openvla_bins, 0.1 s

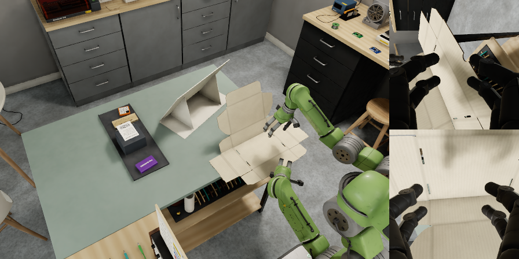R 399 -2 1469, -17 60 78, -84 33 -44, 84, tips 19 -50 147, 18 50 147, -18 50 147, -18 -50 147. L 409 184 1379, 33 -17 93, -20 95 25, 40, tips 19 28 147, 18 -28 147, -18 -28 147, -18 28 147. Base. Camera 2075, 1 -67 -75

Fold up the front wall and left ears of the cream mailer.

127 128 129 128 128 128 171 128 128 128 128 128 128 128 128 128 128 128 128 127 128 129 128 128 128 82 128 128 128 128 128 128 128 128 128 128 128 128 129 128 128
